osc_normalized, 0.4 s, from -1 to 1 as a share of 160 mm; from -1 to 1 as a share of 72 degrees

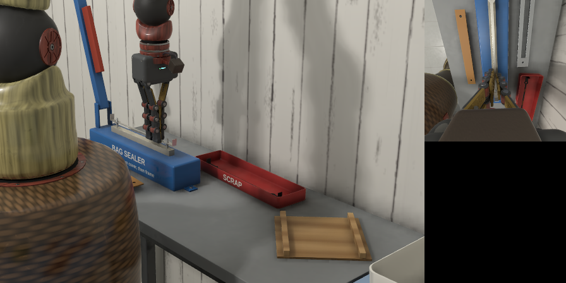R 413 276 98, 0 0 -100, 99 13 0, 4. Camera -273 -989 576, 52 79 -33, 84 -55 0

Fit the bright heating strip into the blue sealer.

[0.001, 0.003, -0.041, 0.000, 0.000, 0.000, 1.00]
